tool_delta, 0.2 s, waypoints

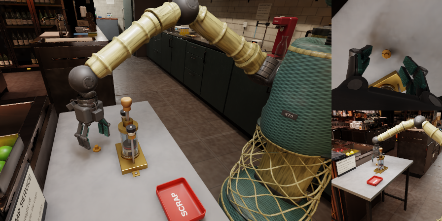R -256 435 561, 0 100 0, 51 0 86, 79. Base. Camera 496, 1 48 87, 100 -3 0

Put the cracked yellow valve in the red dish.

R499499524500499500459 B500500500
